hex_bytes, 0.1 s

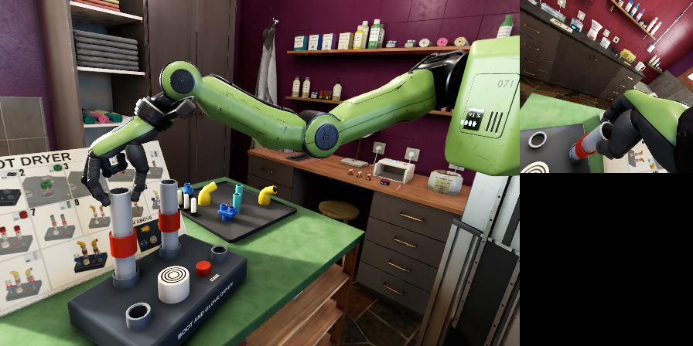R -228 197 450, -1 100 0, -93 -1 -38, 27, tips 14 24 124, 24 66 125, 6 66 125, -10 43 56. Base. Camera 431, 2 30 96, 100 -7 0

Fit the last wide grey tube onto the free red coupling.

80080381C800800800E078068137F38008008007FF7F37F9800800800800800800
